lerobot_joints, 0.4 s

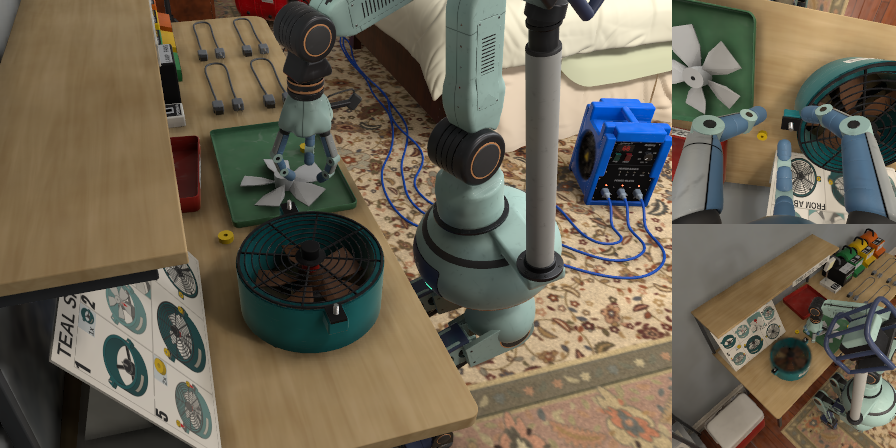R joints -17 -15 109 -5 74 -51, 326 80 170, 0 -3 -100, 35 94 -3, 45, tips 0 -31 146, 26 15 146, -26 16 146. Torso joints 86. Base. Camera 529 974 772, -22 -75 -62, -96 27 1
{"j1.pos": -17.5, "j2.pos": -14.8, "j3.pos": 109.0, "j4.pos": -5.5, "j5.pos": 74.1, "j6.pos": -51.0, "grip.pos": 32, "thumb_x.pos": 0.0, "thumb_y.pos": -30.6, "thumb_z.pos": 145.9, "index_x.pos": 26.3, "index_y.pos": 15.2, "index_z.pos": 146.3, "middle_x.pos": -26.1, "middle_y.pos": 15.5, "middle_z.pos": 146.3, "t1.pos": 85.9, "forward.pos": 0.0, "left.pos": 0.0, "turn_left.pos": 0.0}

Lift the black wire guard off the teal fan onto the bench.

{"j1.pos": -33.0, "j2.pos": -4.6, "j3.pos": 98.9, "j4.pos": -7.8, "j5.pos": 75.1, "j6.pos": -28.3, "grip.pos": 32, "thumb_x.pos": 0.0, "thumb_y.pos": -31.0, "thumb_z.pos": 145.9, "index_x.pos": 26.2, "index_y.pos": 15.1, "index_z.pos": 146.3, "middle_x.pos": -27.0, "middle_y.pos": 15.9, "middle_z.pos": 146.3, "t1.pos": 85.9, "forward.pos": -0.1, "left.pos": 0.2, "turn_left.pos": 0.0}
